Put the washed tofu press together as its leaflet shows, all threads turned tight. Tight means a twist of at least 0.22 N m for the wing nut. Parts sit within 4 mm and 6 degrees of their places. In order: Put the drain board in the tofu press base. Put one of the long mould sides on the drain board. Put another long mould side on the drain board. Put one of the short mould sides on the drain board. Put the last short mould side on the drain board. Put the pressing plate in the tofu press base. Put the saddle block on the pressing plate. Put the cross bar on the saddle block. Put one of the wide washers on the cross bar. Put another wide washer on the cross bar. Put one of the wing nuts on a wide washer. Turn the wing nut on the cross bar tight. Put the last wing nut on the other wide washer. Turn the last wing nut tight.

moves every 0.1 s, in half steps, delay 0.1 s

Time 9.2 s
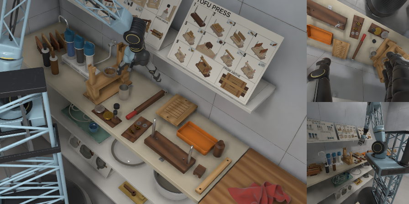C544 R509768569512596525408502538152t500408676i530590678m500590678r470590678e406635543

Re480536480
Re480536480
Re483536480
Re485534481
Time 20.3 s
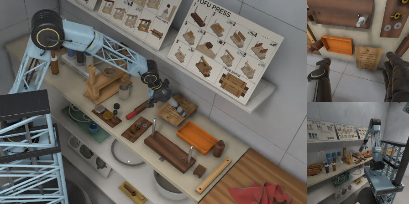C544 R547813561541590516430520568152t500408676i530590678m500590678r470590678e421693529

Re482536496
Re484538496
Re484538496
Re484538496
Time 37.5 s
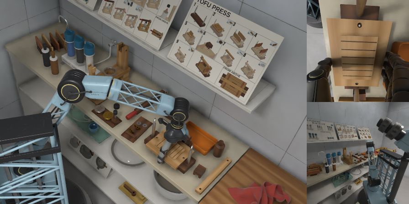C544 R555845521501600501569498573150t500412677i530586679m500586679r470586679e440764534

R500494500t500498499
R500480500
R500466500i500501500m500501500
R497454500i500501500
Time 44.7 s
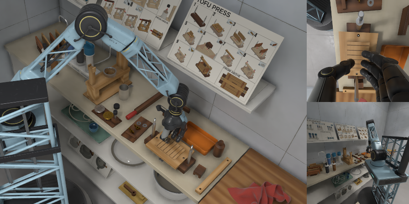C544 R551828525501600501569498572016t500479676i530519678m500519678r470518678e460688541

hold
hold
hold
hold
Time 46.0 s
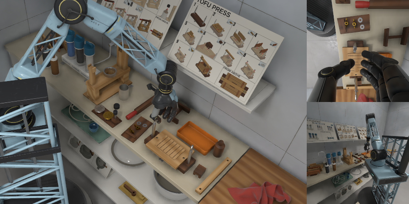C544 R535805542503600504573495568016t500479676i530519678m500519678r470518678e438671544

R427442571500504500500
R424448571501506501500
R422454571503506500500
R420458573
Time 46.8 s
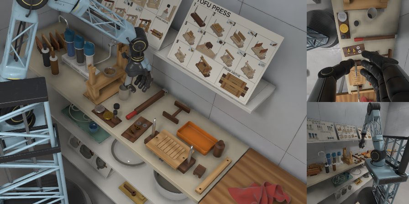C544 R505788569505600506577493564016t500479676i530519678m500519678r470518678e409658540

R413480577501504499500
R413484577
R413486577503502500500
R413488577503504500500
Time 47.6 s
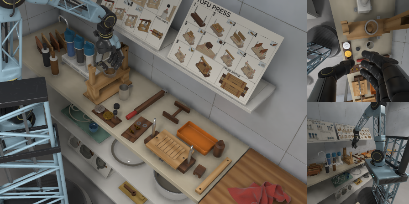C544 R470783600507599507579490560016t500479676i530519678m500519678r470518678e391654532

R412500578501504499500
R412502578503504500500
R413504580504502499500
R412506578504502499500
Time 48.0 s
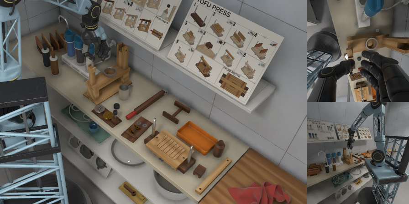C544 R452783616509599508581488557016t500479676i530519678m500519678r470518678e387653532

R413508580
R414510578503504500500
R414512578
R413514577503504497500
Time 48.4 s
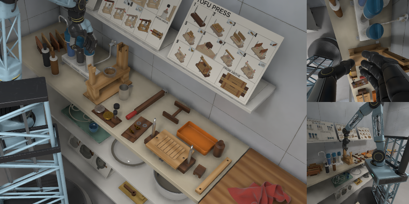C544 R435785632510599509582487555016t500479676i530519678m500519678r470518678e385654537

R413516577
R413518577504502499500
R413520574504502499500
R413524574504504499500
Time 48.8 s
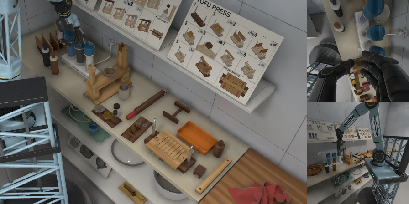C544 R417788648512599510583484554016t500479676i530519678m500519678r470518678e383656547

R414526576
R416528577501502499500
R417530578503502497500
R419534577e477526570
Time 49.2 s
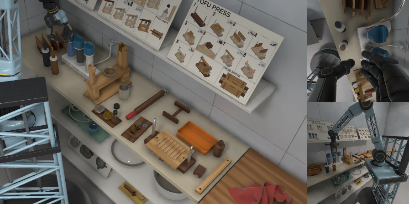C544 R400793663514599510584483552016t500479676i530519678m500519678r470518678e378660559

R423536578504502499500
R427538580
R428542584503502500500
R433544586504502499500
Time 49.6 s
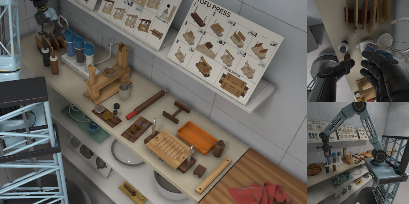C544 R384801679515598511584481550016t500479676i530519678m500519678r470518678e373666574

R444548589
R450552591
R457554593
R462558593503498500500
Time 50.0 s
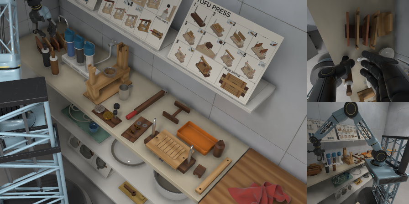C544 R373811697516598512585480549016t500479676i530519678m500519678r470518678e366677591

R469558592504498499500
R475560586
R484552566e495560555
R493542544503498500500
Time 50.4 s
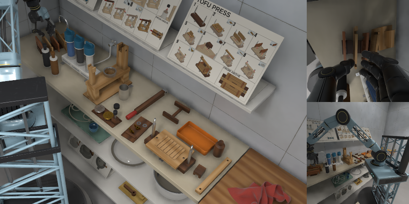C544 R366823715516598513584479550016t500479676i530519678m500519678r470518678e361692606

R498522521
R500508508
hold
hold
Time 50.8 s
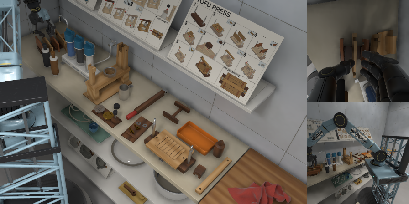C544 R365827719516598514584479550016t500479676i530519678m500519678r470518678e361698612

hold
hold
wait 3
R501512499497500503500
R503524497493498507500
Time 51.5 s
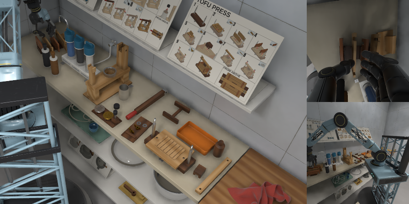C544 R366827719516598514584479550016t500479676i530519678m500519678r470518678e361698612

R503536497490498510500
R501538499490500510500
R500538500490500510500
R501534501491500508500
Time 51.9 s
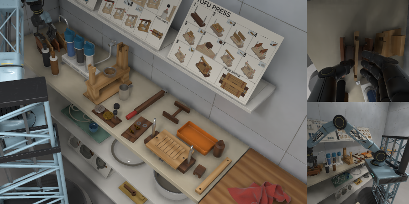C544 R366833718511599509585486552016t500479676i530519678m500519678r470518678e365702615

R501528501494500506500
R500520500497500503500
R499512499
hold
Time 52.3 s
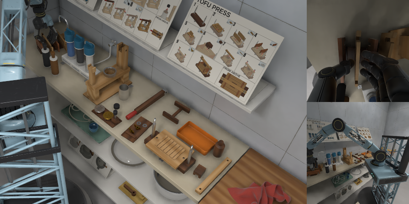C544 R366839719507600504585492552016t500479676i530519678m500519678r470518678e368707619

hold
Rt500502500i500499500m500498500r500499500
Rt500505500i500496500m500494500r500496500
hold
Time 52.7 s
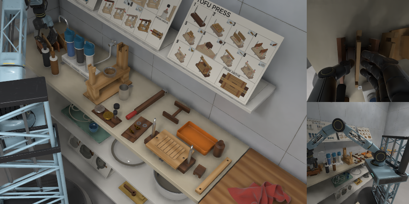C544 R366839718507600504585492552015t500479676i530519678m500519678r470518678e368707619

Rt500505500i500496500m500494499r500496500
Rt500505500i500495500m500494499r500496500
Rt500499500m500499500r500496500
Rt500499500i500495500r500501500
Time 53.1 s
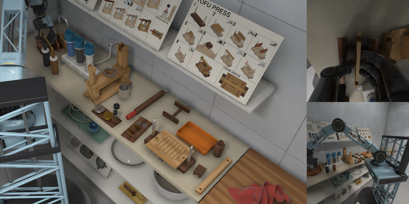C544 R366839718507600504585492552006t500483676i530514678m500514678r470514678e368707619

Rt500509496i500497498m500495498r500497498
Rt500518492i500495497m500491496r500494497
Rt500524489i500492496m500488495r500489496
Ri500491496r500489496
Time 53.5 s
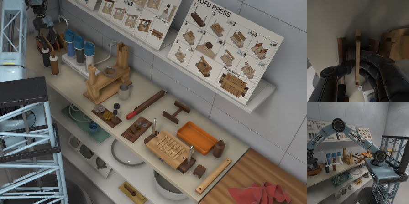C544 R366839718507600504585492552005t500484676i530512678m500513678r470514677e368707619

Ri500490496m500488495
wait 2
R500480500
R499462499
R497456491
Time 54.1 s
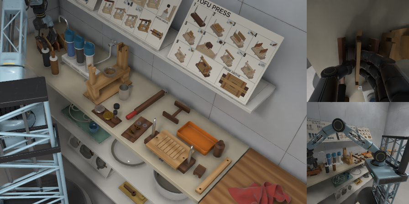C544 R366839718507600504585492552004t500485675i530513677m500513678r470513677e368707619

R497462480
R505456459499498499500
R512440438500496497500
R522430422500496497500
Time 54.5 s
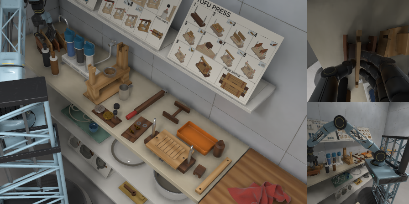C544 R366830715507600504585492553004t500485675i530513677m500513678r470513677e368700614

R529430418500496497500
R538434421500496497500
R540436421500494497500
R546440424e526440427
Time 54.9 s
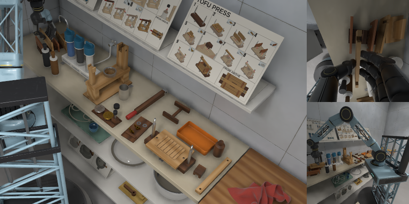C544 R371817699509599506583489555004t500485675i530513677m500513678r470513677e370684599

R547446428499496499500e529446430
R554450433499494499500
R556452434497494497500
R564456434497496497500
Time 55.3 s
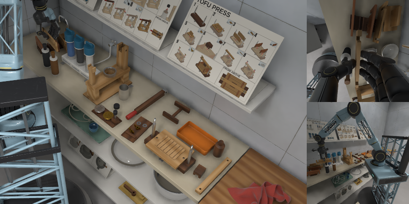C544 R381806684510599507580488558004t500485675i530513677m500513678r470513677e375672584

R569458433499496499500
R574462433500494500500
R577462433500494500500
R583468433499494499500
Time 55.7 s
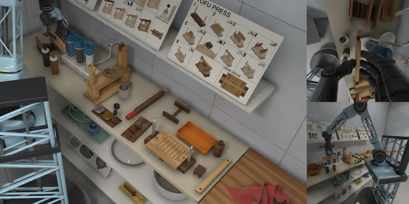C544 R394797671511599508578487561004t500485675i530513677m500513678r470513677e379664570

R587468432
R590472432499496499500
R590474432499496499500
R588480430497494500500
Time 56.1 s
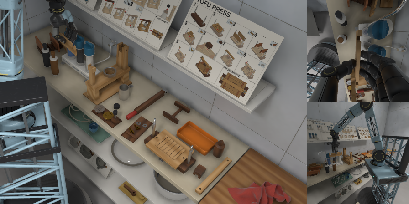C544 R411791657511599508576486564004t500485675i530513677m500513678r470513677e384659557

R588482430
R588484430500496500500
R587488429
R584490429500498500500
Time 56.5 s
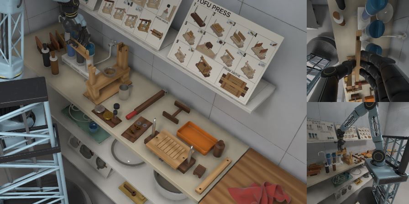C544 R429787643510599508574487566004t500485675i530513677m500513678r470513677e387656547

R581492429497498500500
R578494429
R578496426499498499500
R577498424500498500500
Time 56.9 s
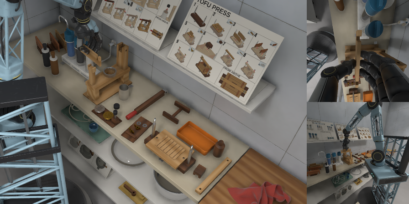C544 R446786629510599508572487568004t500485675i530513677m500513678r470513677e389654540

R577498424500498500500
R574502421497498500500
R574504419497498500500
R571504419
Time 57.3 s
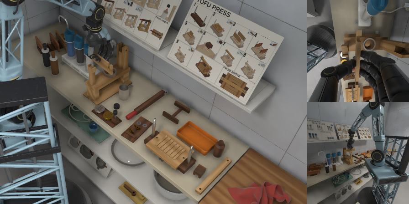C544 R461786613510599508571487569004t500485675i530513677m500513678r470513677e391654535

R570506417500498500500
R569508416
R569510413
R566512410499498499500
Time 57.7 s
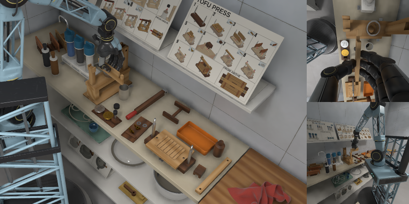C544 R475787597509599508570488570004t500485675i530513677m500513678r470513677e393654533

R563516407
R565518406497498500500t500520491m500487495
R565520406499498501500
R563522407
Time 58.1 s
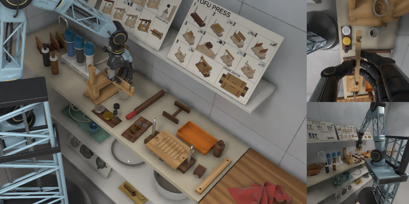C544 R489790578509599508569488571004t500485675i530513677m500513678r470513677e398654533

R562524406499498499500
R562526406499498499500e549510502
R563530407497498500500e557514503
R564534409
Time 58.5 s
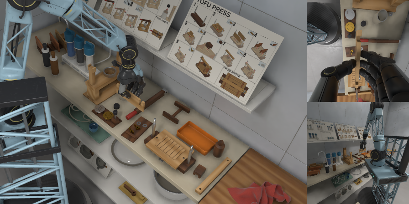C544 R502795559508599508568488572004t500485675i530513677m500513678r470513677e406656534

R563538413
R566540416
R567544417
R569546421497500500500
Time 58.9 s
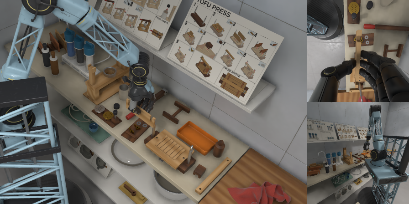C544 R517804539508599507568489573004t500485675i530513677m500513678r470513677e424662535

R567548426
R566550433
R564552437
R564554440
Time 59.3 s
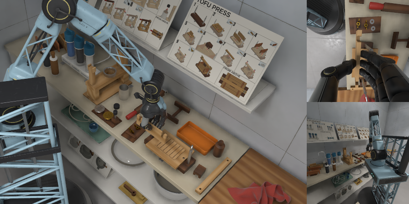C544 R529812526507600506568491573004t500485675i530513677m500513678r470513677e437668535

R563556444499502499500
R550552457
R534542472
R516522487499500499500
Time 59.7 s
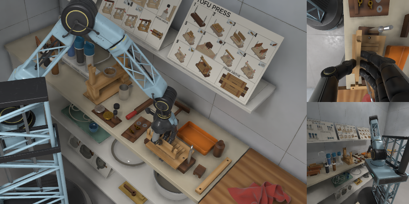C544 R541824515507600506568491573004t500485675i530513677m500513678r470513677e452677532

R504506496
hold
hold
hold
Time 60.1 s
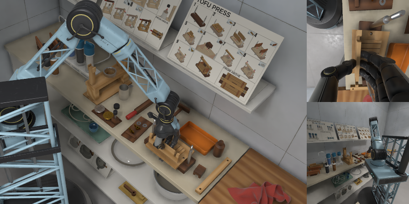C544 R543826514507600505568491573004t500485675i530513677m500513678r470513677e455680531

hold
hold
hold
R503504500501500499500
R506510500504500499500
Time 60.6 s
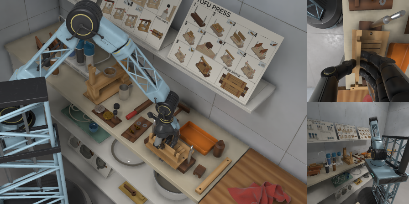C544 R543826514507600505568491573004t500485675i530513677m500513678r470513677e455680531

R504514499
R501514499
R499514501
R499514501
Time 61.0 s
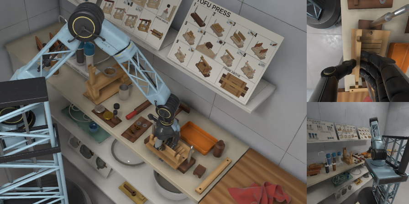C544 R544829514508599507568490572004t500485675i530513677m500513678r470513677e457681530

hold
R500502500
hold
hold
R500500500
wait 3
Rt500512495i500493498m500492497r500493498
Rt500502500i500499500m500499500r500499500
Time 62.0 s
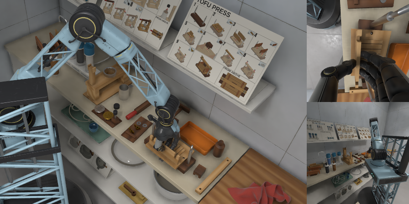C544 R544830514508599507568489572005t500485676i530513678m500513678r470513678e458681530

Rt500499500i500501500m500501500r500501500
hold
Rt500499499i500501499m500501499r500501499
Ri500501500r500501500
Rt500496500i500504500m500504500r500504500
Rt500491500i500508500m500509500r500508500
Ri500507500m500508500r500507500
Rt500495500m500505500
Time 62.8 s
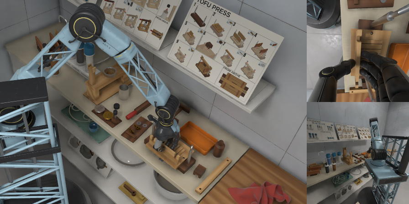C544 R544830514508599507568490572014t500480676i530517678m500518678r470518678e458681530

hold
hold
R500492500
R500476500
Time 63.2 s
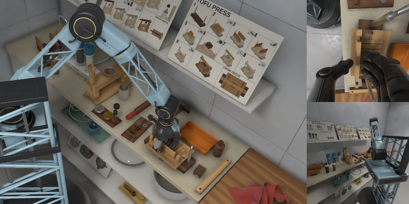C544 R544830514508599507568490572024t500475676i530522678m500522678r470522678e458681530

R496462501
R489458506
R474460517501500499500t500502500i500498500m500497500r500498500
R453454532501502499500t500501500i500500501m500499500r500500501
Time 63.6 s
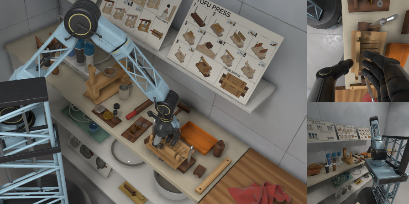C544 R542823514508599507568489572024t500475676i530522678m500522678r470523678e454678530

R433448546503502497500t500506498i500497499m500497499r500497499
R422446557503502497500t500502500i500499500m500498500r500499500
R419448560503504497500m500499500
R419450560501504496500t500506498i500497499m500497499r500497499
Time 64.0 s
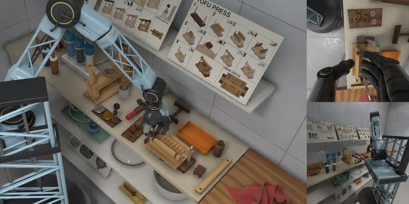C544 R529813524511599509569486571018t500478675i530520678m500520678r470521678e439669531

R416452563503504497500t500501500i500499500m500499500r500499500
R416456566501504499500t500502500m500499500
R419458569501504499500t500497502i500501501m500501501r500501501
R419460571503504497500t500499501
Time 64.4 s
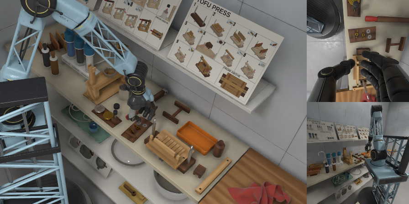C544 R512804537514599510571483569015t500480675i530519678m500519678r470520678e419660531

R417460573503504497500t500503499i500498500m500498500r500498500
R419464574503504497500t500499500i500499500m500499500r500498500
R421466577501504499500t500499500
R423468578501504499500m500501500
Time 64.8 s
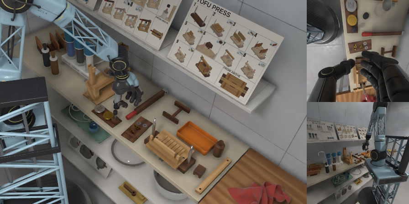C544 R496796551517598511572480566014t500480675i530519678m500518678r470519678e400654527

R421470580503504497500
R421474580503504497500
R423476581503504497500
R426478584500504497500
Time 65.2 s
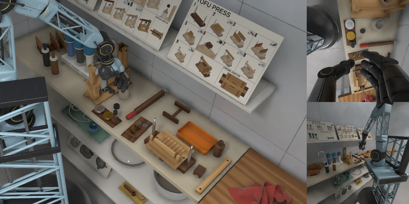C544 R480790567520597511574477564016t500479675i530519678m500519678r470518678e387652519

R424480586500504497500
R423482587503506497500
R423484587503506497500
R424488586503504497500
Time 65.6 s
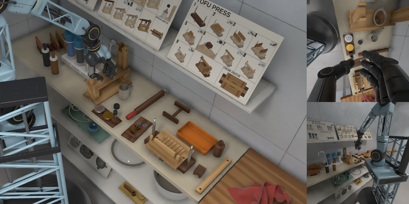C544 R465786585524597511575475561016t500479675i530519678m500519678r470518678e380652515

R426492587501504496500
R426494587501506496500
R424496588
R426500590501504499500
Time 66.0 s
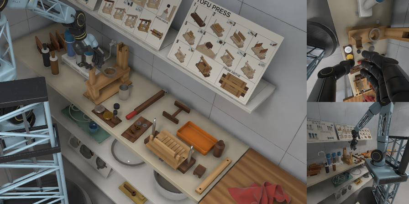C544 R450785602527596510577472558016t500479675i530519678m500519678r470518678e379652516

R427504588501506499500
R426506590501506496500
R426508590501506496500
R426510590501504496500
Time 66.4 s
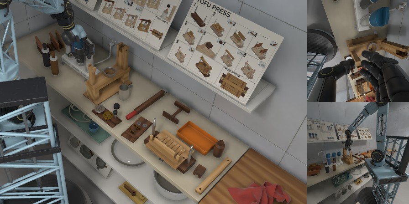C544 R435785620530595509578470555016t500479675i530519678m500519678r470518678e381652524

R427512588503504497500
R427514588501506496500
R427516588501506496500e518516578
R427520588501504496500
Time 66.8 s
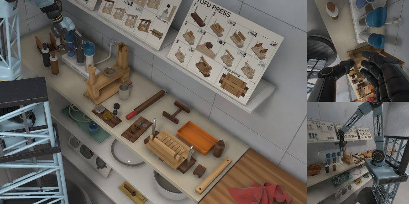C544 R420788638533594508580467551016t500479675i530519678m500519678r470518678e384654538

R430522586501504496500
R427522586501504496500
R426524587501504496500
R428526587501504496500
